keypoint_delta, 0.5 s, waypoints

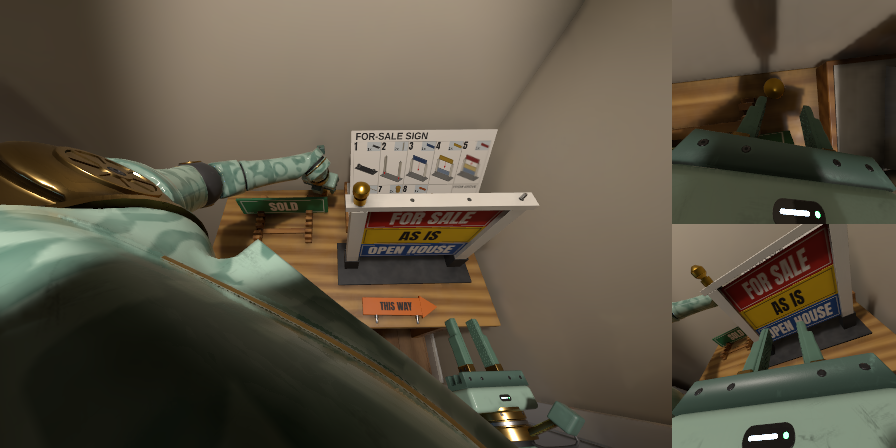R 234 452 58, -6 18 98, 97 23 1, 36. L -41 631 549, 10 92 39, 95 3 -31, 48. Base. Head 38 58. Camera 716, 0 85 53, 100 0 0

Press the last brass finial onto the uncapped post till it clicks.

R500500500 L509507493471493543465496493 B500500500
